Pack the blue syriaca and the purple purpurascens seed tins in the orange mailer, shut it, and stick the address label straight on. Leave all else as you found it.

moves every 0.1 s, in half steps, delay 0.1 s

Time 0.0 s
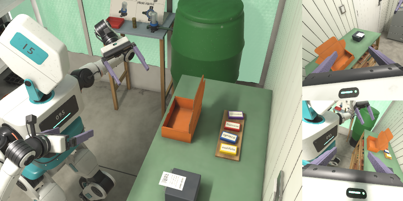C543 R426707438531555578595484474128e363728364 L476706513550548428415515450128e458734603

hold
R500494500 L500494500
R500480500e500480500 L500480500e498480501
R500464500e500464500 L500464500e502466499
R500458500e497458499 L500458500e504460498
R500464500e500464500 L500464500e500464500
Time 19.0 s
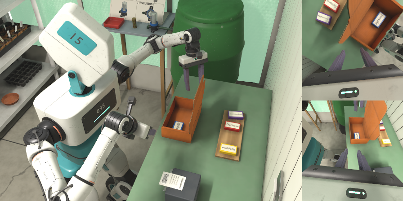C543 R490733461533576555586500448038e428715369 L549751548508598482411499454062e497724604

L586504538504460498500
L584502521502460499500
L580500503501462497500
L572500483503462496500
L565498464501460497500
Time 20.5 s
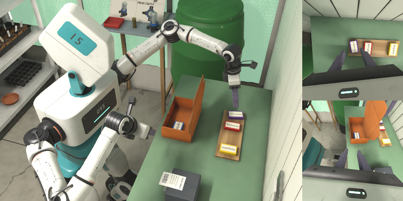C543 R490733461533577555585500448038e428715369 L590750516518598498490500401062e519683564

L504500494
hold
hold
hold
L500514500
L503530501
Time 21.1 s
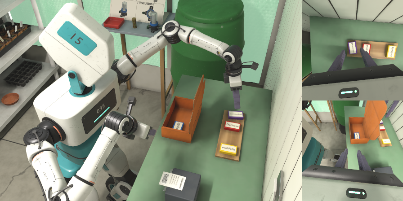C543 R490733461533576555586500448038e428715369 L590751515519598498491500400062e519684564

L507550501
L509562500
L508562498500502500500
L506554499
L504544500
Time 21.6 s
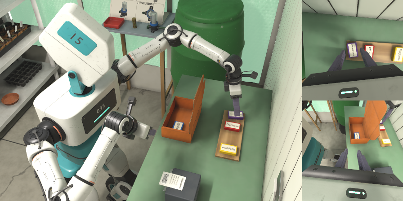C543 R490733461533577555586500448038e428715369 L592765515519598498490500401062e522689563

L503532501
L502518499
L502506499500500500472
L500502500
hold
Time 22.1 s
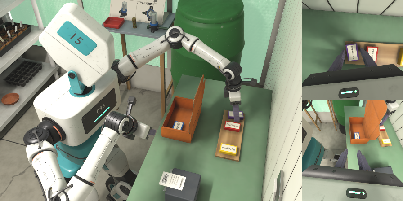C543 R490733461533577555586500448038e428715369 L592771515519598498490500401062e522690563

L500502500
hold
hold
L500500500
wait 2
L500486500e498502505
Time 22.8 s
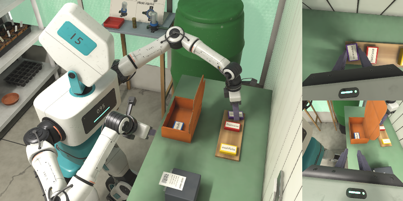C543 R490733461533576555586500448038e428715369 L592772515519598498490500401045e522690563

L498468501
L495450503500502500500
L492438506500508500500
L487444524500520500500
L481460543500530500500
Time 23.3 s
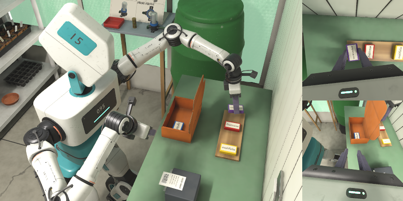C543 R490733461533576555586500448038e428715369 L591759517519598497482500402045e519687567

L476474556500534500500
L472482561500536500500
L469484564501538502500
L463488565501538502500e469534564
L458490565501536502500e466546566
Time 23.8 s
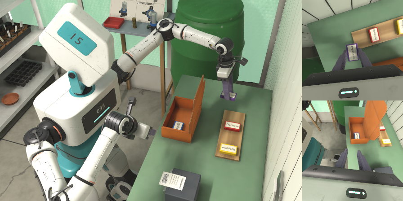C543 R490733461533576555586500448038e428715369 L582753534517598490449500414045e511693586

L455490562501536502500
L451490560503536501500
L448492557503536501500
L441492549501536502500
L437490540501536502500
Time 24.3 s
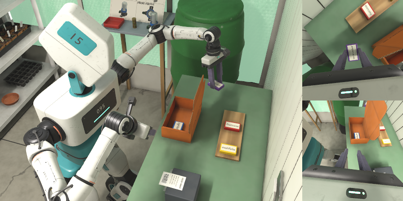C543 R490733461533576555586500448038e428715369 L568750550513598485423500437045e501709600

L433488526501536502500
L427488511502536504500
L426488494504536503500
L426486481501536502500
L428484466501538502500
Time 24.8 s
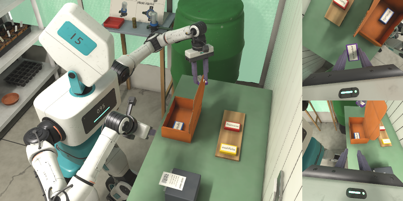C543 R490733461533576555586500448038e428715369 L549747551507598482406501467045e497724604

L433482455501538502500
L441482442501536502500
L445486433499536503500
L452492430499536503500
L459500426499536503500
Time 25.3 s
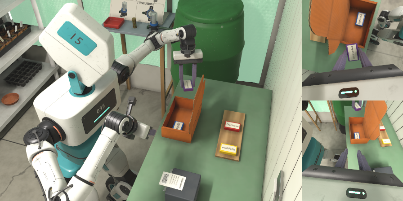C543 R490733461533577555586500448038e428715369 L533743536500598482400501502045e499715603

L471516427498536501500
L481532434498534501500e517460480
L491540449498526501500e516476483
L498540463498520501500
L500526478498512501500
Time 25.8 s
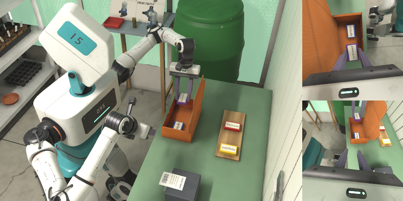C543 R490733461533577555586500448038e428715369 L529751520494598482405500530045e502704598

L499514489
hold
L500502500500500500500
hold
hold
L500510500
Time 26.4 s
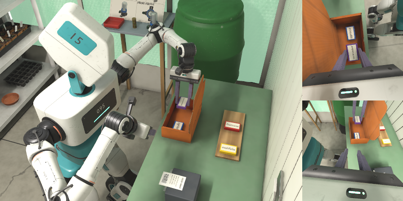C543 R490733461533576555586500448038e428715369 L529753519494598482405500532045e503704598

L500524500
L500544500
L502558499
L500562500
L500556500
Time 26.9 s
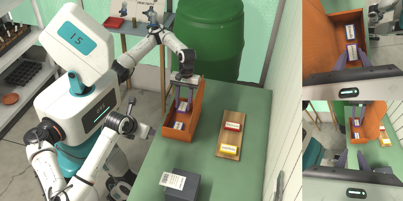C543 R490733461533577555586500448038e428715369 L529764519493598482405500532045e503709599

L500542500
L500526500
L500514500
L500508500500500500514
L500504500
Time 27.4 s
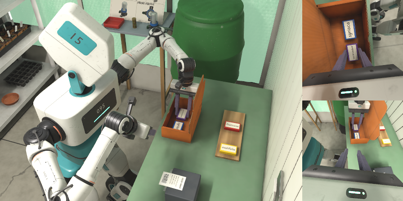C543 R490733461533577555586500448038e428715369 L529773519494598482405500532045e502711600

L500502500
hold
hold
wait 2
L500484500
L500464500
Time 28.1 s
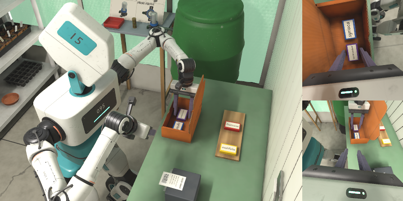C543 R490733461533577555586500448038e428715369 L529773519493598482405500532059e502710600

L498438501
L493418504
L470414511
L446422517
L437438522
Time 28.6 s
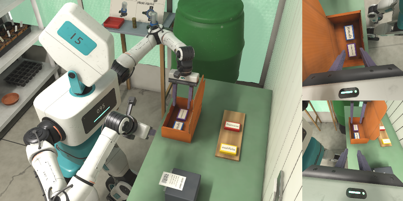C543 R490733461533576555586500448038e428715369 L524753521494598482405500532059e501708600

L441452520
L456468515
L471482510
L487494504
L496500502
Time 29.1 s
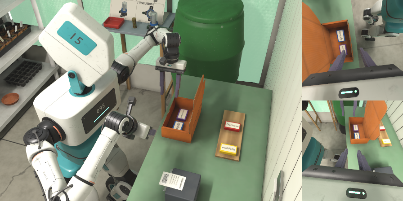C543 R490733461533576555586500448038e428715369 L512743525494598482405500532059e499710602

hold
hold
B499500501
B490500510
B475499525
